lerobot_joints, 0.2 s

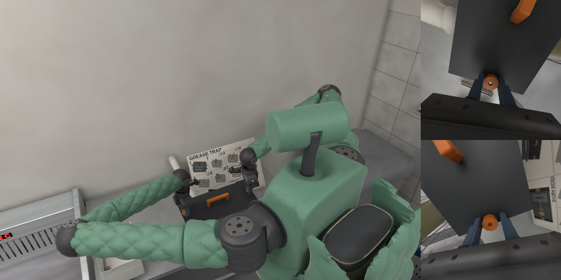R joints 95 55 -121 135 73 -70 -161, 509 -210 180, -1 0 -100, 89 -45 -1, 40. L joints 82 45 -101 123 76 -79 162, 599 118 184, -1 0 -100, -99 16 1, 30. Torso joints 834. Base. Camera -331 631 1304, 66 -49 -56, -63 -78 -6
{"right_j1.pos": 95.5, "right_j2.pos": 54.7, "right_j3.pos": -120.6, "right_j4.pos": 135.4, "right_j5.pos": 73.1, "right_j6.pos": -69.8, "right_j7.pos": -160.6, "right_grip.pos": 36, "left_j1.pos": 82.2, "left_j2.pos": 44.5, "left_j3.pos": -101.5, "left_j4.pos": 123.3, "left_j5.pos": 75.8, "left_j6.pos": -78.9, "left_j7.pos": 161.6, "left_grip.pos": 28, "t1.pos": 834.2, "forward.pos": 0.0, "left.pos": 0.0, "turn_left.pos": 0.0}

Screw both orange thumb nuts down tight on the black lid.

{"right_j1.pos": 95.5, "right_j2.pos": 54.7, "right_j3.pos": -120.6, "right_j4.pos": 135.4, "right_j5.pos": 73.1, "right_j6.pos": -69.8, "right_j7.pos": -160.6, "right_grip.pos": 0, "left_j1.pos": 82.2, "left_j2.pos": 44.5, "left_j3.pos": -101.5, "left_j4.pos": 123.3, "left_j5.pos": 75.8, "left_j6.pos": -78.9, "left_j7.pos": 161.5, "left_grip.pos": 1, "t1.pos": 834.2, "forward.pos": 0.0, "left.pos": 0.0, "turn_left.pos": 0.0}
